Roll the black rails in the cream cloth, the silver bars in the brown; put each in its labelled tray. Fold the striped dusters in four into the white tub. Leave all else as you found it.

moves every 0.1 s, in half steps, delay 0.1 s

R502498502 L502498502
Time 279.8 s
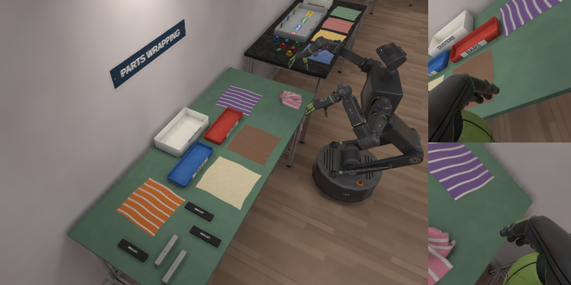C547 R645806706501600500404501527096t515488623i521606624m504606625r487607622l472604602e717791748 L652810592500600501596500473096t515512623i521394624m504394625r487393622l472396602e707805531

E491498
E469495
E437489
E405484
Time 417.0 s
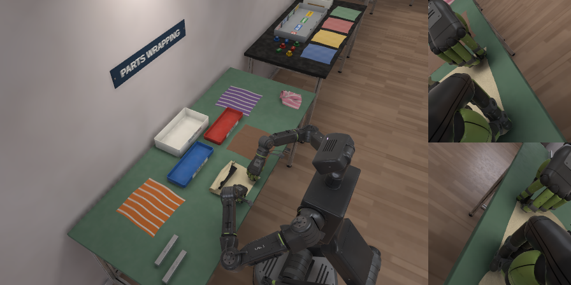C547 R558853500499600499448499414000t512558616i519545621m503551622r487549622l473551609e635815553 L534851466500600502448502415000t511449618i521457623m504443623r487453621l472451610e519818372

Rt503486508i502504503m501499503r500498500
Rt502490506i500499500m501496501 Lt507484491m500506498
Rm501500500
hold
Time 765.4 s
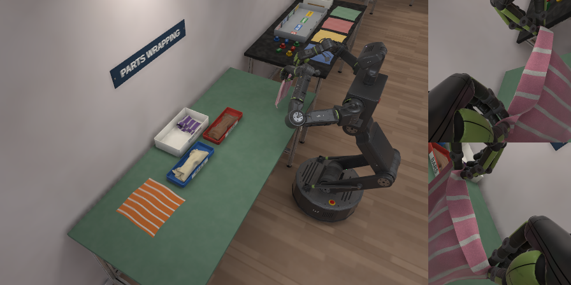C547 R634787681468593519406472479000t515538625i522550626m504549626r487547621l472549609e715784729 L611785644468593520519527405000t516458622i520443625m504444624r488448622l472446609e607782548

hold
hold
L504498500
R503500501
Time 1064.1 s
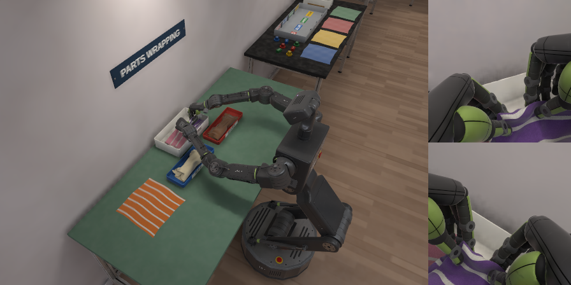C547 R462834606467594495413472540000t513535624i520549625m504550626r487548622l472549609e575785604 L455834594517578560578526443000t515460626i522445627m504447628r487453622l472451609e506810486

R490520506502500503500 L490518506504500502500
R490518506503500505500 L491514505503498505500
R493516504 L493512504
R494510501502500503500 L494510501502498503500
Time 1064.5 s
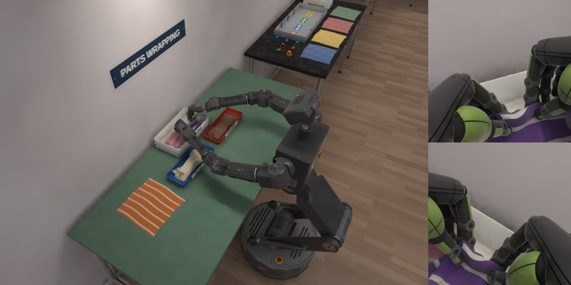C547 R459839607464593495414469540000t513535624i520549625m504550626r487548622l472549609e573789602 L452838596515577562578529444000t515460626i522445627m504447628r487453622l472451609e508810490

R496506500 L498504501
L502502499501498502500
hold
hold
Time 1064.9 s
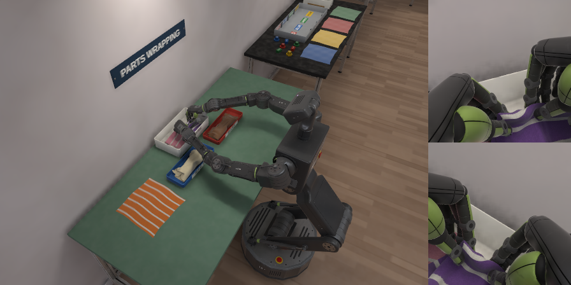C547 R458841608463593496414468540000t513535624i520549625m504550626r487548622l472549609e572791600 L451840597513577563578531446000t515460626i522445627m504447628r487453622l472451609e509810492

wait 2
L504496495
L506494494
L507496496
hold
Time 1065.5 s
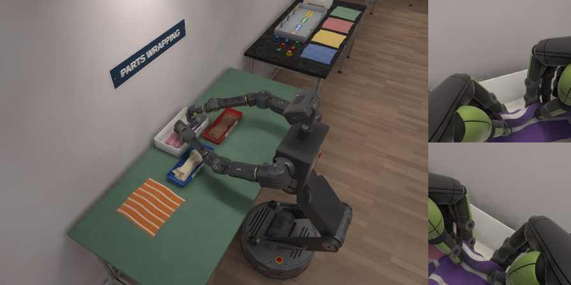C547 R458841608463593496414468540000t513535624i520549625m504550626r487548622l472549609e572791600 L451840597513577563578531446000t515460626i522445627m504447628r487453622l472451609e509811491

hold
hold
R502500499501500502500 L502498499498500501500
R500504500 L500500500498498504500
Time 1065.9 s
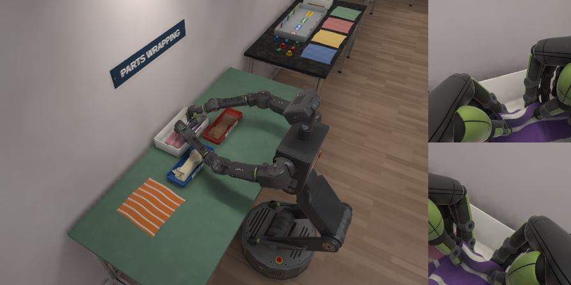C547 R458840608463593496414467540000t513535624i520549625m504550626r487548622l472549609e572791600 L451840597513577562578531446000t515460626i522445627m504447628r487453622l472451609e509811491

R498508501501500502500 L501502502497496507500
R498510501502500503500 L501504502497496507500
R498510501500500504500 L499504503498496508500
R498510501500500504500 L498504501496496509500
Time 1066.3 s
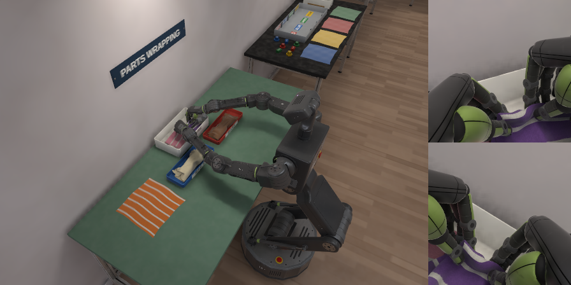C547 R457843609461592497415465540000t513535624i520549625m504550626r487548622l472549609e572793599 L450842598507579561578534447000t515460626i522445627m504447628r487453622l472451609e510810493

R498508501 L500504500497498507500
R500504500 L500502500498498504500
R502500499
hold
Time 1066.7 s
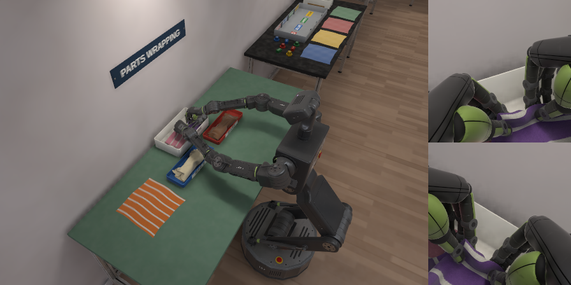C547 R456845610460592497415464540000t513535624i520549625m504550626r487548622l472549609e571794598 L449843598504580559578535448000t515460626i522445627m504447628r487453622l472451609e510810494

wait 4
R504496495
hold
hold
hold
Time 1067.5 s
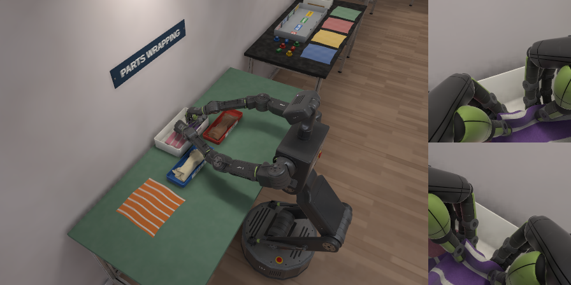C547 R456845609460592497415464539000t513535624i520549625m504550626r487548622l472549609e571794598 L449843598504580559578535448000t515460626i522445627m504447628r487453622l472451609e510810494

R503498498501500502500t503517495i500491497m500495497r500501500l500502500 L503496498501500502500t502477492i498511495m501509495r500498500l500499500
R503498501502500503500t502507498i501502500m499504499r499509500l499507501 L503496498502498503500t501492497i498501498m500499497r500492500l498492501
R503500501t502494500i500516502m499517501r500516500l499517501 L503498498502498503500t500509498i499489499m500486499r499482500l499484501
R501500502501500502500t501490500i499515500m500514500r500518500l500518500 L501498497502498503500t500515498i499485499m500488497r500481500l500482500
R500498500502500503500t501487500i499519499m500515499l501512500 L502496499504498502500t500518498i500487499m500487498
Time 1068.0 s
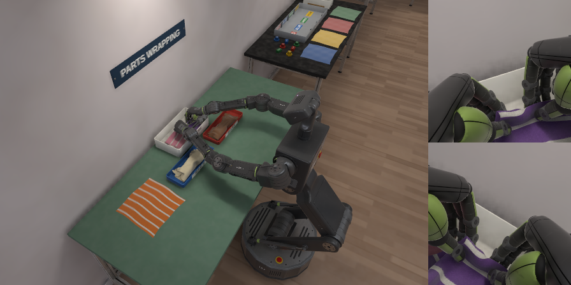C547 R456845610459591498416463539003t515536624i522553626m504555626r487555622l471556610e571795599 L449843598502580560577537449002t515460625i521442626m504442627r487446622l470443610e510810494

R500498500t500493500i500509499m501506498r500508500l501507499 L502496499t500511500i500494500m500494499r501492500l501493499
R500498500501500502500l501504499 L500496500502500503500t500504500m500497500r500497500l501496500
R499498498502500503500 L499496498502498503500i500501500
R497498499i500499500 L499496498502498503500
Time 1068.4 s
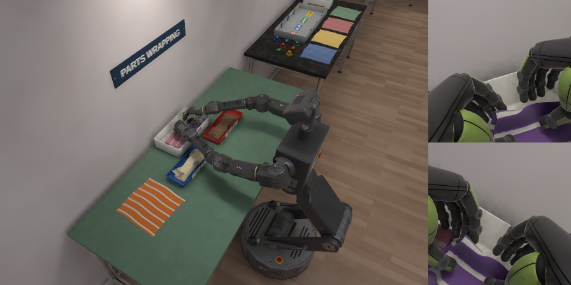C547 R455845611457590499416461539029t515525624i521570625m504569625r487569622l472570609e571795598 L448843599500579562577539450030t515476624i521430626m504430625r488431622l472430609e511810495

R496498500501500502500 L498496501502498503500
R496496500502500503500 L497494502502498503500m500501500
R497496502 L498494501502500503500
R497496502501500502500 L497494499502500503500
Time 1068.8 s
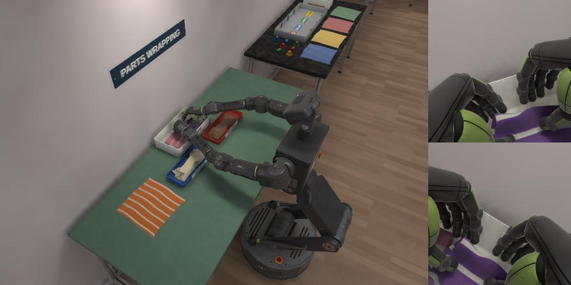C547 R453845612455589500417458538029t515525624i521569625m504569625r487569622l473571609e569796596 L446843600497578563577542452029t515476624i521431625m504431625r487431622l472429610e512809497

R497494502502500503500 L496496500502498503500
hold
hold
hold
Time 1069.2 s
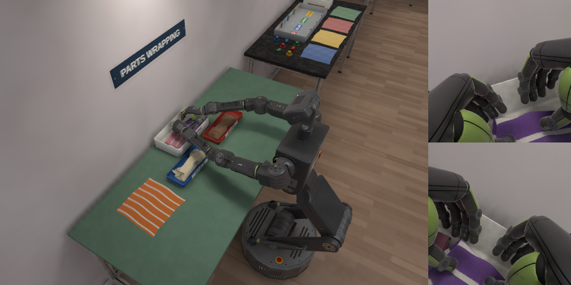C547 R452845612454589500418457538029t515525624i521569625m504569625r487569622l473571609e568796595 L445843601495577564576544453029t515476624i521431625m504431625r487431622l472429610e513807500

hold
hold
hold
R505498497
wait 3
R505488497499500498500 L506486494
R507476496 L507476493e481498481
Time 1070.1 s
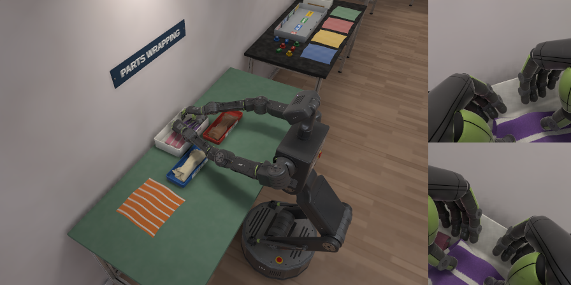C547 R452845612454589501418457538029t515525624i521569625m504569625r487569622l473571609e568797595 L445843601495577564576544453029t515476624i521431625m504431625r487431622l472429610e513807500

R511464495499502498500e507474515 L507468489499500498500
R513460494500504496500 L509462485
R515456493499502494500 L513458480496500498500
R518458491496502490500 L514460477491500496500
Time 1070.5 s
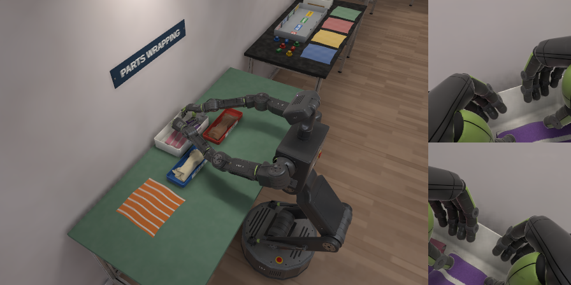C547 R453839612456590501418459539029t515525624i521569625m504569625r487570622l473571609e570791598 L445837600495577563577543453029t515476624i521431625m504431625r487431622l472429610e509807494

R521460492496502486500 L513460475485500495500
R523462491497502480500 L514460470482502494500
R528462488497502480500 L516460462480502494500
R533462482496502482500 L518460456478500495500
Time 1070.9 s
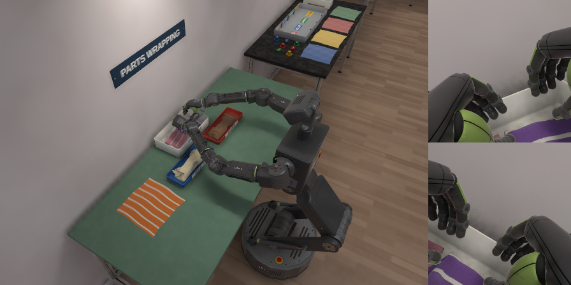C547 R457831611465594499415469542029t515525624i521569625m504569625r487570622l473571609e571785600 L448829594498583555578536448029t515476624i521431625m504431625r487431622l472429610e504805487

R539462483496502479500 L520460452479500496500e479470470
R541464482496502479500 L520462448481502495500e479468466
R544466480495502480500 L520462441480502494500
R546468479496502482500 L521464438480500494500
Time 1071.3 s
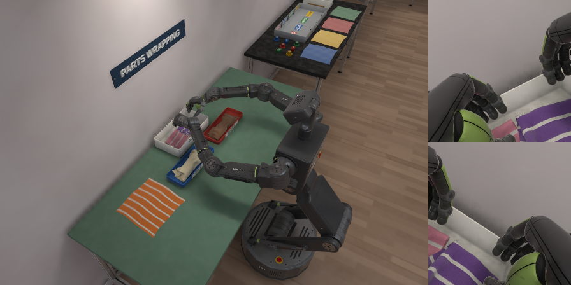C547 R465823608480598497412483544029t515525624i521569625m504569625r487570622l473571609e574777602 L452821583501591541579525444029t515476624i521431625m504431625r487431622l472429610e499799479

R539474483498500485500e508474505 L520470448483500496500
R529482487498500489500e506478501 L515480463489502497500
R516492495499500494500 L507488481493502497500
R506496499
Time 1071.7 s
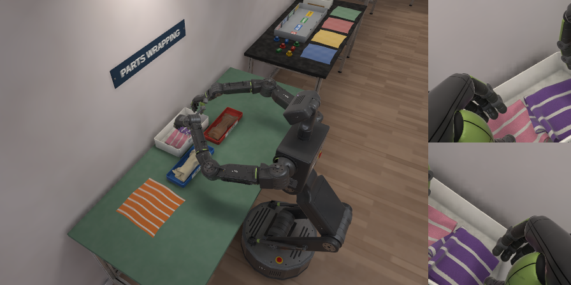C547 R474818604491599495411494545029t515525624i521569625m504569625r487570622l473571609e577771604 L455815572504595530579516441029t515476624i521431625m504431625r487431622l472429610e496795472

R502498499 L503498501
hold
hold
hold
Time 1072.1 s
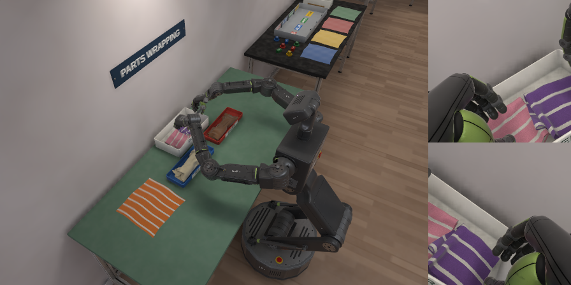C547 R474818604492600494411495545029t515525624i521569625m504569625r487570622l473571609e577771604 L456815571505596529579514441029t515476624i521431625m504431625r487431622l472429610e496794472

L502498499
R500498500 L500498500
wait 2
L502498499
hold
R505498497500498500500t500493500i500507500m500507500r500507500l500507500 L505498497501504502500t500507500i500493500m500492500r500492500l500493500
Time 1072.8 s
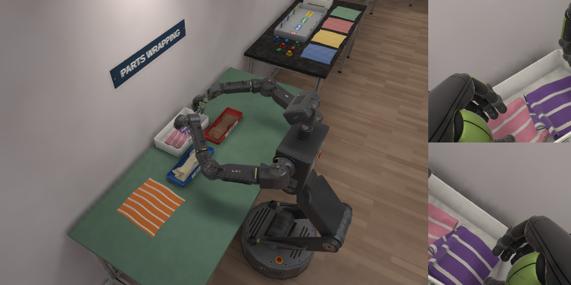C547 R474818604492600494411495545029t515525624i521569625m504569625r487570622l473571609e577771604 L455815571505596529579514441029t515476624i521431625m504431625r487431622l472429610e496794472

R512498493502490499500 L510500494499510503500
R519498488503482501500 L514502489498516504500
R524500485501476502500l500502500 L520500487496524505500m500498500
R528502485502474499500 L524500485496528505500
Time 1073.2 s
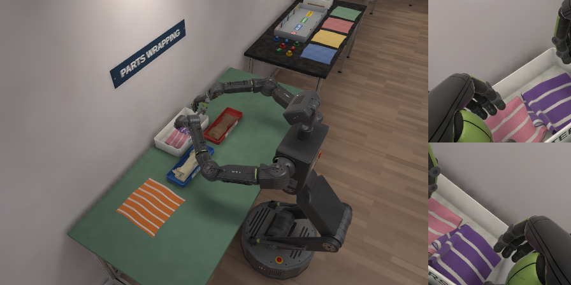C547 R476818603492600495408495538042t515519624i521575625m504575625r487576622l473578609e579771606 L457816570505596528575515435042t515482624i521425625m504424625r487423622l472422610e496795470

R530502484502472499500 L524502485496528505500
R529500482501470502500 L523504484496528505500
R529500482501472502500 L523504484496528505500
R529502482503472501500 L523504484497528507500
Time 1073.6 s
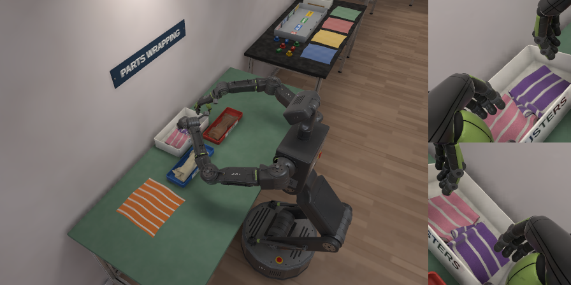C547 R482818599493600494402494517043t515518624i521576625m504576625r487576622l472578609e585773611 L462817567507597523559515420043t515483624i521424625m504424625r487423622l472422610e495796466

R529502482502470499500 L523502484497528507500
R529502482502472499500 L523502484496528505500
R529500482503472501500e515502509 L523502484496528505500
R528502480502472499500e514504508 L524504485496528505500
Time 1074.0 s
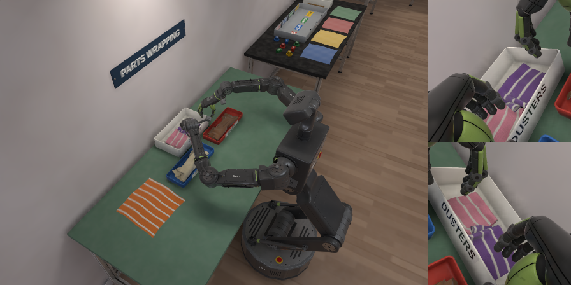C547 R488819596494600495400494496043t515518624i521576625m504576625r487576622l472578609e590776614 L466818563506598519539515409043t515483624i521424625m504424625r487423622l472422610e495798463

R529500482502472499500 L524504485494528506500
R528500480501470502500 L523502484496528505500
R529504482500470500500 L523504484496528505500
R529502482502472499500 L523502484496528505500
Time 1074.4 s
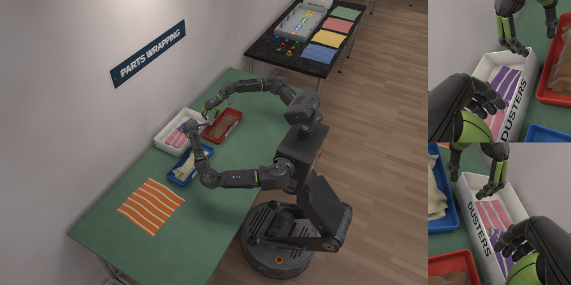C547 R494820592494600495404493473043t515518624i521576625m504576625r487576622l472578609e593777617 L471819560506599514518513403043t515483624i521424625m504424625r487423622l472422610e495799461

R529500482503472501500 L524502485496528505500
R529502482503472501500 L523502484496528505500e499494498
R528502480502472499500 L524504483494528506500
R527500483502472499500 L523502484496528505500
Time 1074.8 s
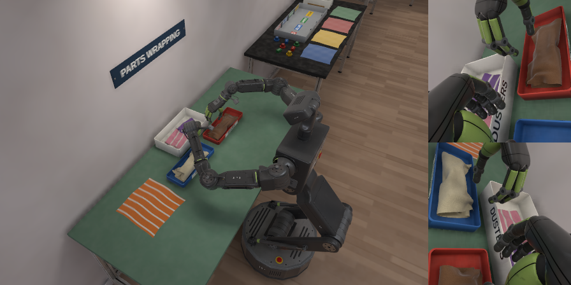C547 R500821588495600496412494453043t515518624i521576625m504576625r487576622l472578609e596780618 L476820557504599510496510401043t515483624i521424625m504424625r487423622l472422610e495799460

R527502483502472499500 L524504485496528505500
R526500484503474501500 L520502487496524505500
R520500487500482500500 L517500490497518502500
R512498493500490500500 L510500494498510501500
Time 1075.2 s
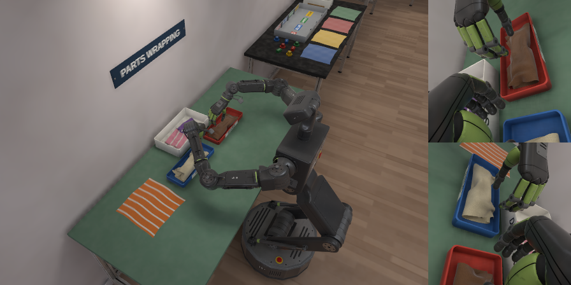C547 R505821585496600497424495436043t515518624i521576625m504576625r487576622l472578609e597782619 L480821553502600506476506403043t515483624i521424625m504424625r487423622l472422610e495799460

L505498497
R501498497500498500500
L501498497500500500500
hold
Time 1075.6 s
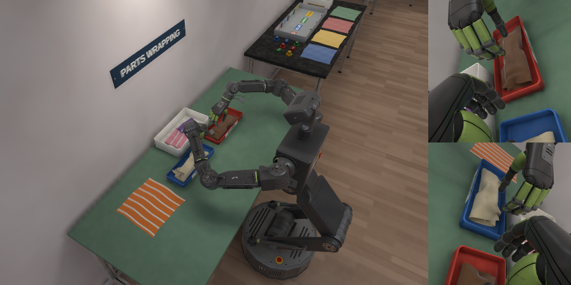C547 R507821584496600496427495432043t515518624i521576625m504576625r487576622l472578609e597783619 L482822553501600505471506404043t515483624i521424625m504424625r487423622l472422610e495799460

hold
B500502500
B499507500
B497514500
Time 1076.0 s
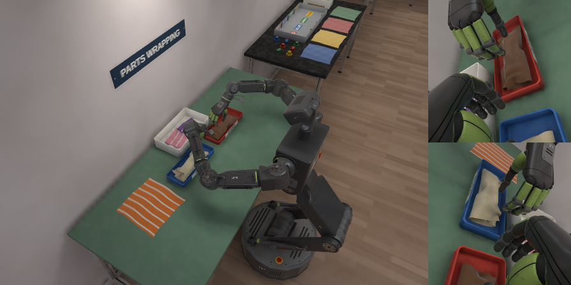C547 R506821584496600496427495432043t515518624i521576625m504576625r487576622l472578609e597783619 L481822552501600505471505404043t515483624i521424625m504424625r487423622l472422610e495799460

B496522500
B495529500
R500498493 B493536500
B492542499
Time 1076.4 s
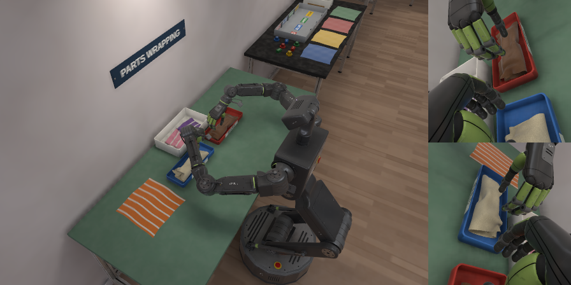C547 R503821573496600496427495432043t515518624i521576625m504576625r487576622l472578609e593783610 L477822542501600505471505404043t515483624i521424625m504424625r487423622l472422610e492799451

B491547499
B490552500
B489557500
B489561500
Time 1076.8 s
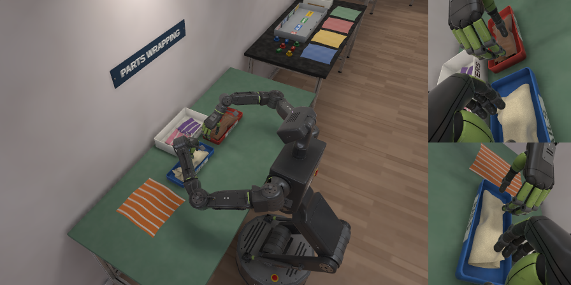C547 R495821553496600496427495432043t515518624i521576625m504576625r487576622l472578609e587783591 L470822522501600505471505404043t515483624i521424625m504424625r487423622l472422610e484799432

B489563500
B488565499
B487567499
B487568500
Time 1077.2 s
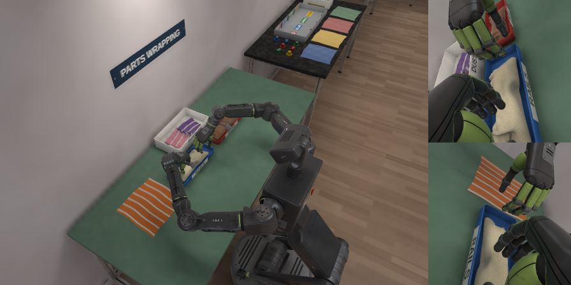C547 R485821526496600496427495432043t515518624i521576625m504576625r487576622l472578609e576783564 L459822495501600505471505404043t515483624i521424625m504424625r487423622l472422610e474799406

B488567500
B488565499
B488563499
B489560500
